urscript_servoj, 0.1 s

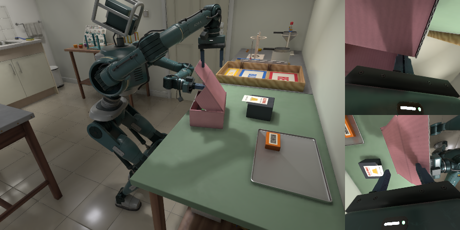R joints 120 20 -94 69 111 -106 -33, 508 -109 1059, 5 -3 -100, -99 10 -5, 68. L joints 67 15 -90 120 -18 -102 86, 485 -16 911, 100 -4 -9, 4 100 -1, 2. Torso joints 249. Base. Camera 536 -1037 1312, -20 85 -48, 98 21 -5
servoj([2.1015, 0.3497, -1.6323, 1.2077, 1.9454, -1.8464, -0.5830]) # right
rq_move(96) # right
servoj([1.1747, 0.2559, -1.5692, 2.0883, -0.3162, -1.7748, 1.4950]) # left
rq_move(250) # left
set_torso([0.249])
set_base([0.000, 0.000, 0.0000])

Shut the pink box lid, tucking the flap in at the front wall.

servoj([2.0572, 0.3637, -1.6205, 1.2864, 1.9818, -1.8303, -0.5107]) # right
servoj([1.1748, 0.2553, -1.5713, 2.0868, -0.3195, -1.7738, 1.4952]) # left
rq_move(247) # left
set_base([0.000, 0.000, 0.0001])
